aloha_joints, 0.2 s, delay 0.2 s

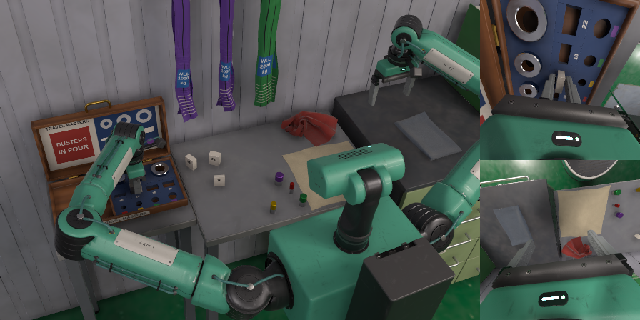R joints 152 60 -116 103 -54 111 -137, 442 -363 320, 0 0 -100, -1 100 0, 110. L joints 112 53 -113 92 103 -85 -58, 624 363 43, -1 0 -100, -100 6 1, 22. Torso joints 456. Base. Camera -528 555 1282, 65 -30 -70, -40 -92 3
[1.949, 0.930, -1.967, 1.601, 1.793, -1.480, -1.018, 0.20, 2.646, 1.040, -2.016, 1.805, -0.949, 1.946, -2.388, 1.00, 0.456, 0.000, 0.000, 0.000]

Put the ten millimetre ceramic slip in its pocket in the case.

[2.019, 0.891, -1.949, 1.617, 1.845, -1.543, -0.965, 0.24, 2.646, 1.041, -2.016, 1.805, -0.950, 1.945, -2.388, 1.00, 0.456, 0.000, 0.000, 0.000]
